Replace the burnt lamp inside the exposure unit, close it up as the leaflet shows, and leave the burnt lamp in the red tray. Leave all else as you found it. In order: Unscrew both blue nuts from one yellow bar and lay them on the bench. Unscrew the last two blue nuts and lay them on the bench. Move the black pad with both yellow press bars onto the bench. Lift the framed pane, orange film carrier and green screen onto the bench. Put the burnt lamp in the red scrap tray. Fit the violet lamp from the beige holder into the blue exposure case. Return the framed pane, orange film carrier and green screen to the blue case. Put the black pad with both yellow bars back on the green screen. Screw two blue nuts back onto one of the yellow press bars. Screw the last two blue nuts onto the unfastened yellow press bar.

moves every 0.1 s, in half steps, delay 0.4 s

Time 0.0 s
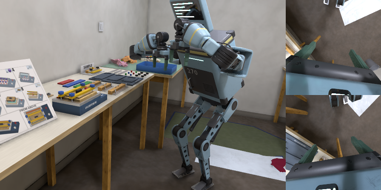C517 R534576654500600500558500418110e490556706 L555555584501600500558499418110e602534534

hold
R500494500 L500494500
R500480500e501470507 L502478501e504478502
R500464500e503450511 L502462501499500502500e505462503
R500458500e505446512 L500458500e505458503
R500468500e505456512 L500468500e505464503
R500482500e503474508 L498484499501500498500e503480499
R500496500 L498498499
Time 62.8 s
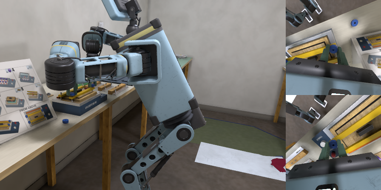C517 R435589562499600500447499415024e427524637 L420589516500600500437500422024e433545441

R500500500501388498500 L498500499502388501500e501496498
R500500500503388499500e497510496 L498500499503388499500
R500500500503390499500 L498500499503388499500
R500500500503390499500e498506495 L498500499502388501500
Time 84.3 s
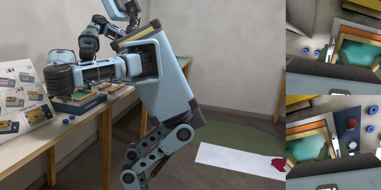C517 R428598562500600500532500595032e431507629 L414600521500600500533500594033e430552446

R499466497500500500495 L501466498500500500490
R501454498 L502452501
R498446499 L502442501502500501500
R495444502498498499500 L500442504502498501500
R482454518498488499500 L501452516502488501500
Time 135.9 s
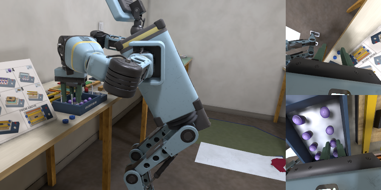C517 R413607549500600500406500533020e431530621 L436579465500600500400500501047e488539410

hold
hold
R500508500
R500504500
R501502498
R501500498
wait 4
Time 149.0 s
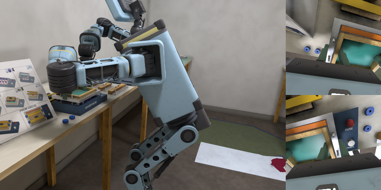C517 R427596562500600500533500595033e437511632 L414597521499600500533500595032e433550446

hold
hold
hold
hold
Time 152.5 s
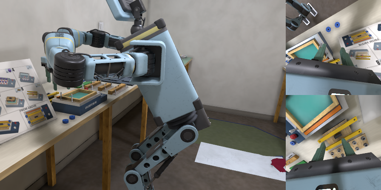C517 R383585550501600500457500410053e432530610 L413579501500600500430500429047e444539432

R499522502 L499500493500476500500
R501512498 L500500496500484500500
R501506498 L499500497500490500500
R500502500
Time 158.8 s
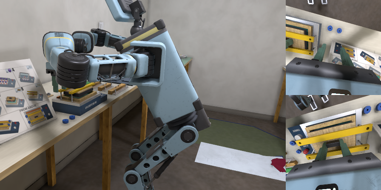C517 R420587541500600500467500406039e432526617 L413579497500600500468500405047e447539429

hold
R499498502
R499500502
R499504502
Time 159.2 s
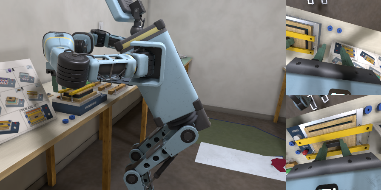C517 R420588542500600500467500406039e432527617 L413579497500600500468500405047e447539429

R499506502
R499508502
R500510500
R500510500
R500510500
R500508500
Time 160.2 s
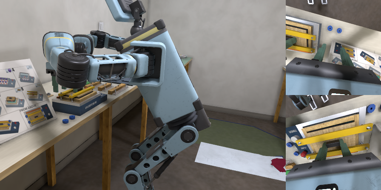C517 R420592542500600500467500406039e431529617 L413579497500600500468500405047e447539429

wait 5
R500500500500500500515 L500500500500500500508
hold
hold
hold
R500490500
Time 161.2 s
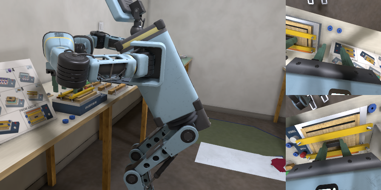C517 R420593542500600500467500406042e431529617 L413579497500600500468500405052e447539429

R502470501 L500498500
R500456500500492500500 L500496500500498500500
R500454500500478500500 L501496498500496500500
R502462514500462500500 L504500497500484500500
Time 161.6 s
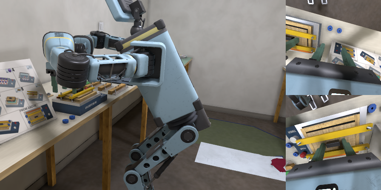C517 R420592542500600500467500406054e431529617 L413579497500600500468500405055e447539429

R504474549500444500500 L507504495500466500500
R505486581500436500497 L509508491500446500500
R505496602501440498500 L513510489500430500500
R508502610501446498500e522506609 L514512487501420498500
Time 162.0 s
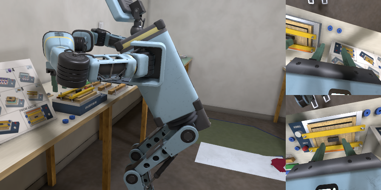C517 R420582543500600500483500401054e432525619 L413578496500600500473500404055e447539429

R509504613500448500500e530506606 L515514485501416498500
R508502615501448498497e538512608 L515514485500416500500
R508502615501446498500e547512604 L515514485500416500500
R507506612500448500500 L515518485500416500500
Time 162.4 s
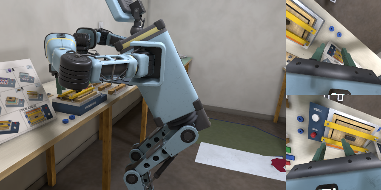C517 R422581567500600499533499406051e435526640 L416581494500600500531500405055e451540426

R506516605500452500500 L515526485500418500500e522504484
R505530586503460499500 L511536488502432501495e520506488
R505554552503476499500 L505552494500458500500e514514490
R501566521500490500497 L502558496501482498494
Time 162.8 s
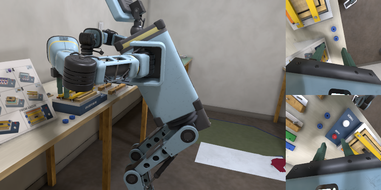C517 R423582589500600499564499423048e445529663 L419584491500600500577500437055e455541423

R500566504500496500497 L499554497500494500500
R502558501 L501546498
R500536500 L502528501
R500522500 L500516500
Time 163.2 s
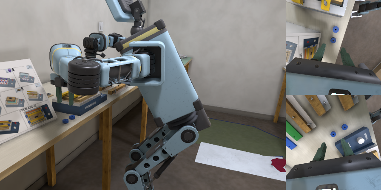C517 R424592602499600499578500438045e453535674 L421594489500600500594500467048e458544421

R498512499 L500510500
R500506500 L500506500
R500502500
hold
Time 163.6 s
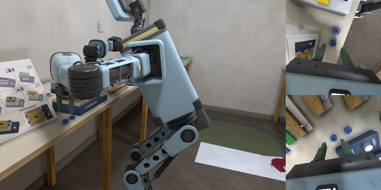C517 R424602602500600500579500438045e452540674 L421602489500600500595500468048e458546421

hold
R501516498500500500494 L497516501500500500492
R502534496500500500493 L497534501500500500491
R499540497 L498540499
R498534499 L498536499
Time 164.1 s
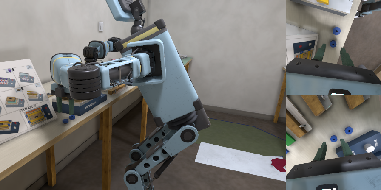C517 R424602602500600500579500438045e452541673 L421602489500600500595500468048e458547421

R501526498 L500526500
R502518501 L500516500
R502508501 L500508500
hold
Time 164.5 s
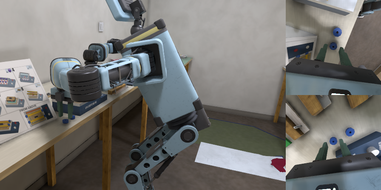C517 R424609602500600500579500438038e452545673 L421609489500600500595500468039e458549422

hold
R500500500502500501482 L501500498500500500482
hold
R500500500500500500500 L500500500
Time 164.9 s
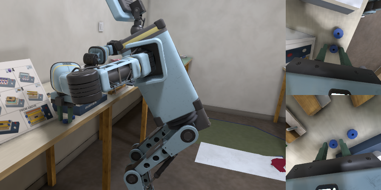C517 R424612602500600500579500438038e452546673 L421612489500600500595500468039e458550422

hold
hold
R500500500500500500492 L500500500500500500493
hold
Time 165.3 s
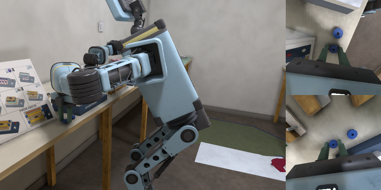C517 R424612602500600500579500438026e452546672 L421612489500600500595500468026e458550422

hold
R500478500500496500500 L500476500500496500500
R500454500500492500500 L500450500500492500500
R500432500500490500500 L500426500500490500500e500472496
R498418499500488500500e500452500 L500412500501488498500e496464498
R499410497500486500500 L502406501501486498500
R498412490501486498500 L500410504500484500500
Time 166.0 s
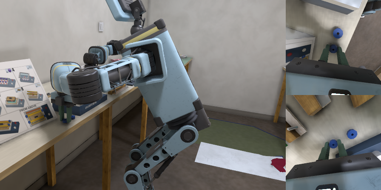C517 R424609602499600500580500440026e452544673 L421609489500600500595500470026e459549421

R495426466501486498500 L489426526500486500500
R492442442500486500500 L476448551501488498500
R490468425500486500500e456476437 L466474570500490500500
R488488415500488500500e452484423 L461492583500490500500
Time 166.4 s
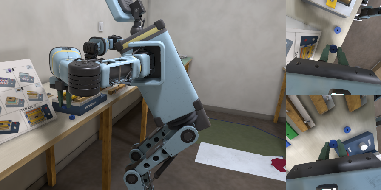C517 R424590601499600500585501448026e452534672 L421589489500600500598500479026e457541421

R488498410500492500500e457490421 L459500587500492500500
R489500413500492500500 L461502583500492500500
R490502427499492502500 L467502573502492501500
R493504444 L472502558e465492554
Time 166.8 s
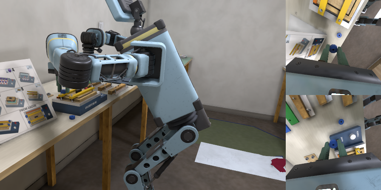C517 R422580585500600500591500458026e443528659 L414580504500600500599500490026e443539433

R495510466497498501500 L483508536499498502500
R498514487 L492514516
R499514497 L498514504
R500508500500500500500 L500508500
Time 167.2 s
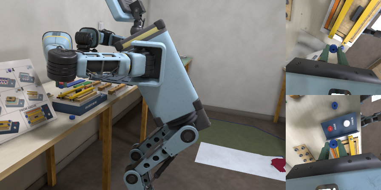C517 R420580569500600500593501463026e436528644 L406580520501600500600499495026e432538448

hold
hold
hold
R502508501 L501510498
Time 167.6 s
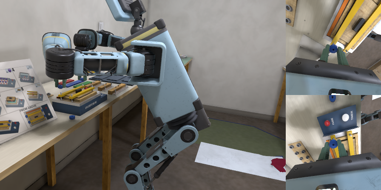C517 R420583567500600499593500463026e435529642 L405582522500600500600500495026e430539450

R502516501 L501516498
R500518500 L500516500
R499514502 L500514500
R500512500 L502514501
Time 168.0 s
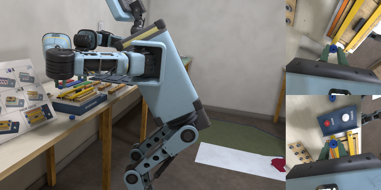C517 R420584567500600500593500463026e435530642 L406584522500600500600500495026e431539449

R500512500 L500512500
R500514500 L500512500
R500512500 L500512500
hold
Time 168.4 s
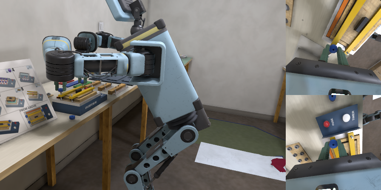C517 R420587567500600500593500463026e435532642 L406587522500600500600500495026e431541449

hold
R499506502500548500500 L500504500500548500504
R499506502502598501500e501492503 L500504500500598500500
R499506502502616501500 L500504500500614500500e500500500
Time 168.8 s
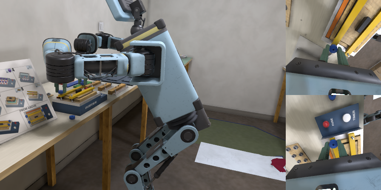C517 R420588567500600500593500463026e435533642 L406589522500600500600500495025e431542449

R499506502502616501500 L500504500500616500500
R499506502502616501500 L500504500500618500500
R499506502502618501500 L500504500499616502500e500500500
R499506502502618501500 L499504502499616502500
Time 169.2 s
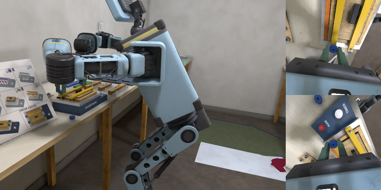C517 R420588567500600500548500412026e435531642 L406589522500600500574500433025e431542449

R499506502502616501500e501488498 L499504502500616500500
R499506502502616501500 L499504502498616499500
R499506502502618501500 L499504502497618501500e498498504
R499506502502618501500 L499504502500618500500
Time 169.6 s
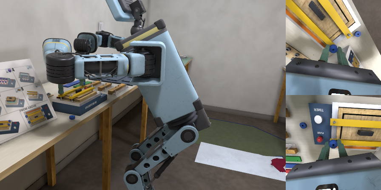C517 R420588567500600500473500404026e435530642 L406589521500600500506500400025e431542449

R499506502502616501500 L499504502500616500500
R499506502502616501500e502486496 L499504502500616500500e499500502
R499506502502618501500 L499504502500616500500
R499508502502618501500 L499504502499616502500
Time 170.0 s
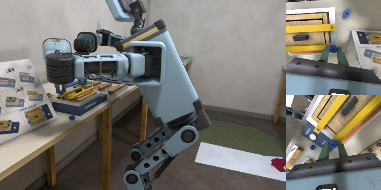C517 R420588567500600500408500460026e436527642 L406589521500600500426500433025e431543449

R499508502502616501500e502484496 L501504503499616502500e499500502
R499508502502616501500e504480497 L501504503500618500500
R499508502502618501500e502484492 L501504503500618500500
R499508502502618501500e502488496 L501504503500616500500
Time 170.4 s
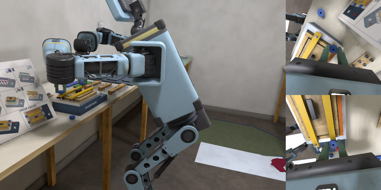C517 R420588567500600500411500546026e436524642 L406589521500600500401500514025e431543449

R499508502502616501500e503484495 L501504503500616500500
R499508502502616501500e504480493 L501504503500616500500
R499508502502616501500e504480493 L501504503500618500500
R499508502502618501500 L502504501498618499500
